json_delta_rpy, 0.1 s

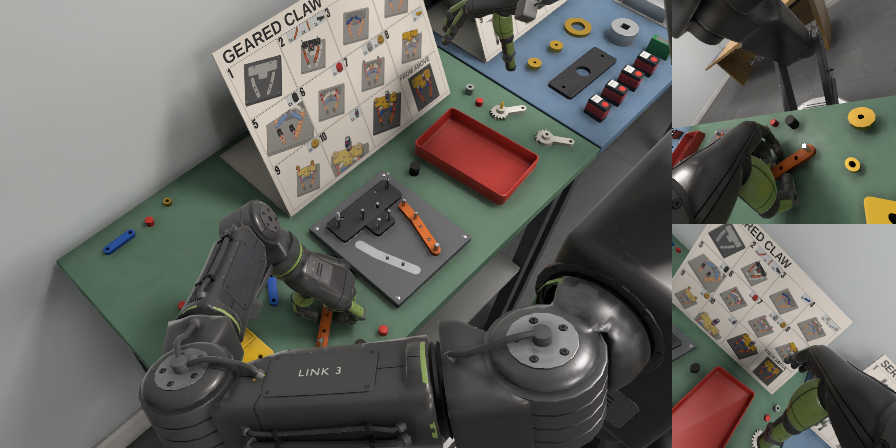R 461 -278 182, -1 0 -100, 98 17 -1, 96, tips 15 -12 123, 21 106 124, 4 106 125, -13 107 122, -28 104 102. L 349 179 -2, -2 1 -100, 80 60 -1, 15, tips 17 -26 106, 17 -68 108, 6 -43 74, -10 -40 66, -22 -39 60. Base. Camera 16 492 915, 40 -40 -82, -70 -71 0

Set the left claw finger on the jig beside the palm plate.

{"left": {"position": {"x": -0.2, "y": -0.4, "z": -1.1}, "grip": 0.16}}
